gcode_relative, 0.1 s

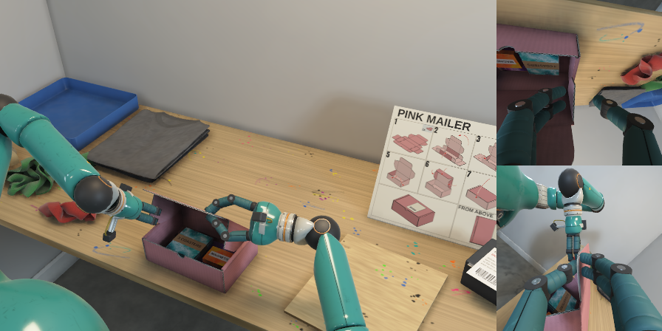R 474 -91 213, -25 97 1, 72 18 67, 0, tips 0 -6 144, 12 7 146, -12 9 146. L 459 107 155, 65 20 -73, -16 98 13, 40, tips 0 29 145, 12 -28 147, -12 -28 146. Base. Camera -228 -644 954, 69 45 -57, 52 -85 -4

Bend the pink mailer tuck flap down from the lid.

T1 G91 G1 X0.0 Y0.0 Z0.0 A0.0 B0.0 C0.0 S0.5
T2 G91 G1 X-1.6 Y11.7 Z1.2 A0.2 B0.0 C0.2 S39.8
